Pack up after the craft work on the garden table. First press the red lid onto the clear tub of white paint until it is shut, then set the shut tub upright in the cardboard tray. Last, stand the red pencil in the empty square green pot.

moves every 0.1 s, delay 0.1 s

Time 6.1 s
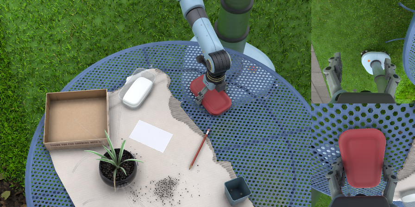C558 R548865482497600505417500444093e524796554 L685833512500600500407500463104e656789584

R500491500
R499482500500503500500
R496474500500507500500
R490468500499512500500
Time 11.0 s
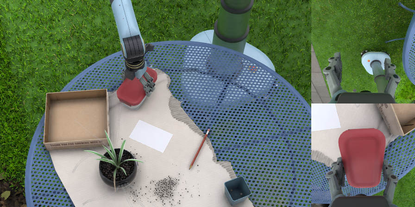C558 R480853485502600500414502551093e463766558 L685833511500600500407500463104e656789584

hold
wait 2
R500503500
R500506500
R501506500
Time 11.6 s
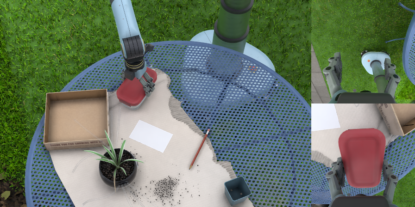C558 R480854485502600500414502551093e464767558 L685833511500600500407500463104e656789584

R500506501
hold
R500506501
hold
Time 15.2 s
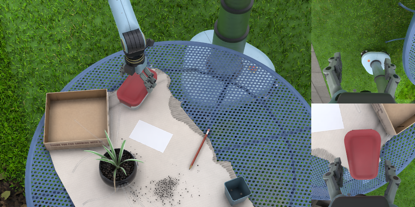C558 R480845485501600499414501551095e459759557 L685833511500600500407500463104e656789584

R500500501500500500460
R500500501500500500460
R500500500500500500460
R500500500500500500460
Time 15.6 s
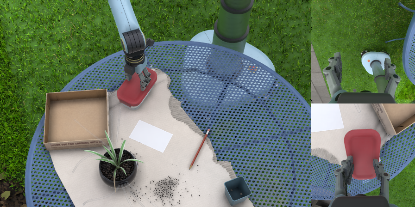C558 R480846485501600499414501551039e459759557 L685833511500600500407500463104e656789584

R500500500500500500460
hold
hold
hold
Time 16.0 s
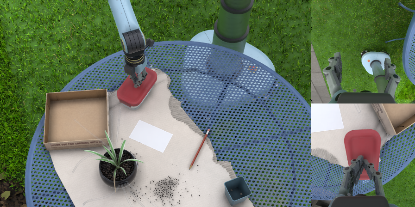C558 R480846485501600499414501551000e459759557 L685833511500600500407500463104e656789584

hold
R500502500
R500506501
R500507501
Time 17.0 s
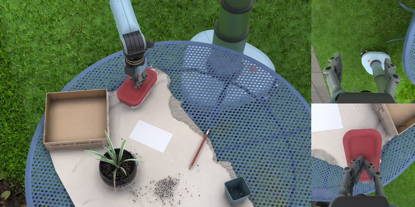C558 R480848485501600499414501551000e460761557 L685833511500600500407500463104e656789584

R500506500
R500507501
R500508501
R500511501
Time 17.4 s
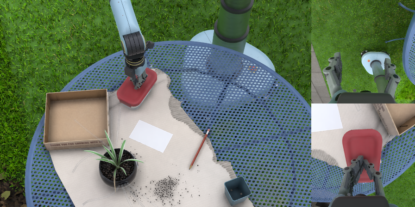C558 R480849485501600499414501551000e461763557 L685833512500600500407500463104e656789584

R500513501
R500515501
R500516501
hold
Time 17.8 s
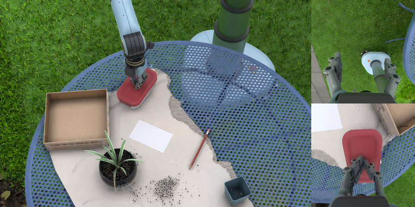C558 R480849485501600499414501551000e462764557 L686833512500600500407500463104e656789584

R500516501
hold
hold
R499505500
R500506501
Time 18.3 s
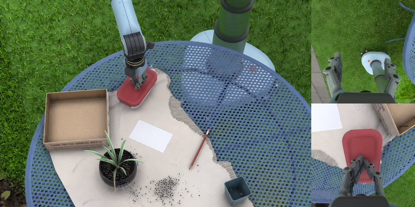C558 R480849485501600499414501551000e461763557 L686833512500600500407500463104e656789584

R500501501
R501494501
R500489501501500499500
R500488500501500499540
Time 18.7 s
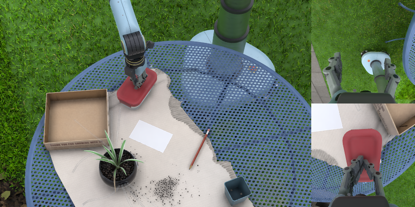C558 R480847485501600499414501551000e460761557 L685833511500600500407500463104e656789584

R500492500500500500540
R501497501500500500540
R500500501500500500540
R500500500500500500540
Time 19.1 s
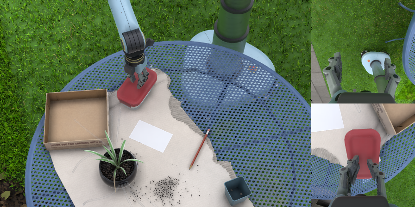C558 R480845485502600500414501551036e458759557 L685833511500600500407500463104e656789584

R500500500500500500540
R500499500500500500540
R500500501500500500539
hold
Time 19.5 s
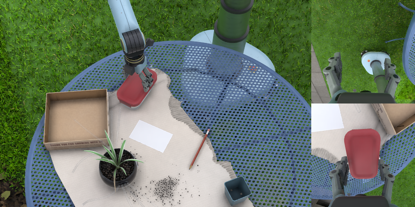C558 R480845485501600500414501551093e458759557 L685833511500600500407500463104e656789584

R500500500
hold
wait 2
R500503501
R499506501
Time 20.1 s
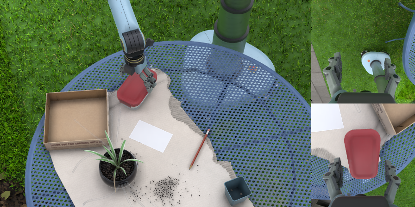C558 R480845485501600500414501551104e459759557 L685833511500600500407500463104e656789584

R499510500
R499513500
R499515500
R499515501500500501500
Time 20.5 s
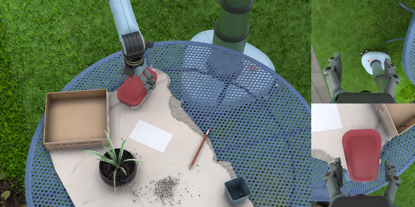C558 R480850485502600500414502551104e462764557 L685833511500600500407500463104e656789584

R499512500
R499509500
hold
hold
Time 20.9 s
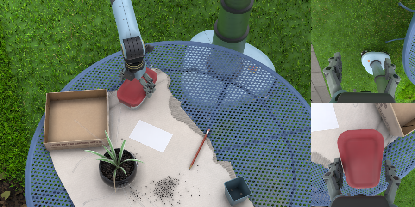C558 R479855485501600500414501551104e465768558 L685833511500600500407500463104e656789584

hold
R500500500500500500460
R500500500500500500460
R500500501500500500460
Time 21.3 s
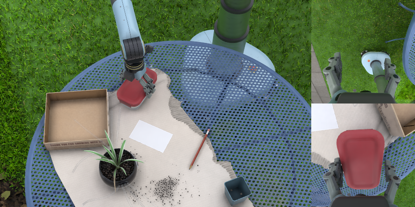C558 R479855485501600500414501551096e465767558 L685833512500600500407500463104e656789584

R499500501500500500460
R499500501500500500490
R500500501500500500490
R500500500500500500490
hold
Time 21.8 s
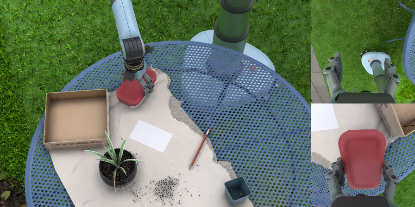C558 R479854485501600499414501551094e464767558 L685833512500600500407500463104e656789584

R500499500
R500497500
R500496500
R500495500
R500496501
hold
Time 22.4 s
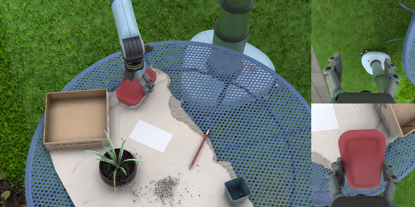C558 R479853485501600499414501551094e463766558 L685833511500600500407500463104e656789584

hold
R500498500
hold
R500497500
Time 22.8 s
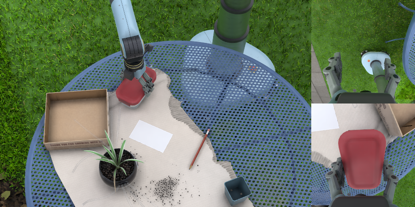C558 R479853485501600499414501551094e463766558 L685833511500600500407500463104e656789584

R500495500
R499491499500501500500
R496484497500502500500
R493478495500504500500
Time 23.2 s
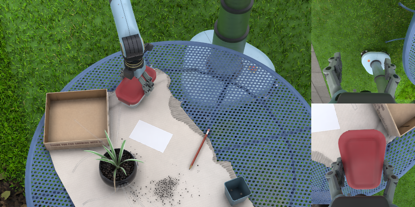C558 R478850485501600499415501552094e461763557 L685833511500600500407500463104e656789584

R486472492500506500500
R480470489500507500500
R473472485500508500500
R469477483500509500500
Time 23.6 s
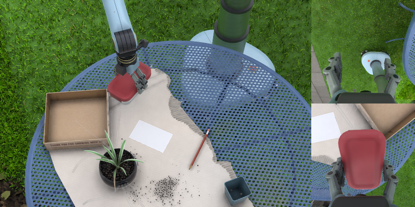C558 R471839481501600500420501560094e455751553 L685833511500600500407500463104e656789584

R465484481500509500500
R463489480500508501500
R462494480500508501500
R461496480500509501500
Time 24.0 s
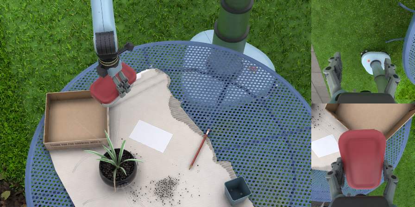C558 R456834473502600500427501569094e457750548 L685833511500600500407500463104e656789584

R460498480500509501500
R462500480500509501500
R466500482500508501500
R471500485500507501500
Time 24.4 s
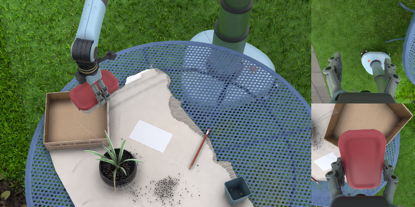C558 R441834465502600500437501577094e465755537 L685833511500600500407500463104e656789584

R479500489
R487500494500502501500
R494500497
R498500499500501501500
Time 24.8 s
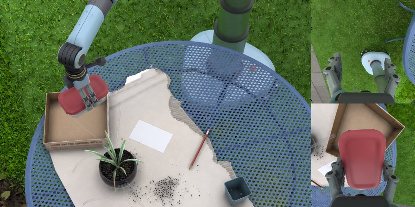C558 R434834461502600500440501580094e471754528 L685833511500600500407500463104e656789584

hold
hold
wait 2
R500498501 L500500500
Re495503505 L500503500e500503500
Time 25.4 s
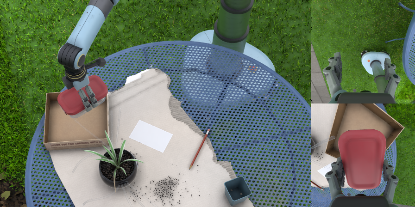C558 R434835461501600500440501580094e471754528 L685833511500600500407500463104e656789584

R500497500e493505506 L500507501e500507500
Re492508507 L500510501e500512500
Re490509507 L500512501e500514500
R500498500e489510508 L500516500e500517500
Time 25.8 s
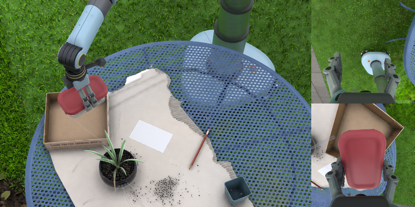C558 R434834461501600500440501580094e468757530 L685836511500600500407500463104e656793584

Re488510508 L500518500e500519500
R500498500e488510508 L500520500e500521500
R500498499e487509507 L500521501e500522500
Re488508507 L500522501e500524501
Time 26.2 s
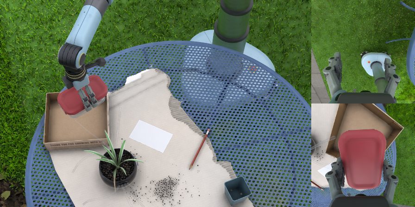C558 R434834461501600500440500580094e464761534 L685844511500600500407500463104e656802584

Re488508506 L500522501e500524500
R500498500e488506506 L501522500e500524499
Re489505505 L501521500e501523499
Re490504504 L501520500e500522500
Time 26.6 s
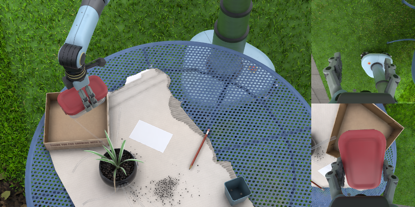C558 R434834461501600500440500580094e460764535 L685852512500600501407500463104e656809584

R500498500e492502503 L500518500e500519500
R500498499499500500500e493501502 L500516500e500517500
R500499499e494500502 L500513500e500514500
Re496500501 L500510501e500511500
